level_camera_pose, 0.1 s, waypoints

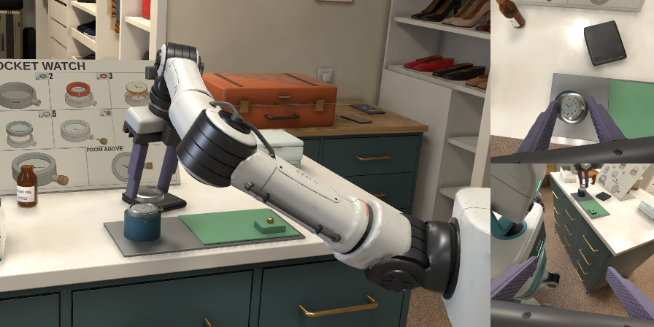R 667 237 1142, -75 66 7, 12 3 99, 128. L -149 429 1269, -19 95 26, 79 -1 61, 55. Base. Camera 527, 2 28 96, 100 -7 0
R667559536425566507512503599128 L463607567481595526579499561055 B500500500

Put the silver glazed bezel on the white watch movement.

L460611567480594526580500561044
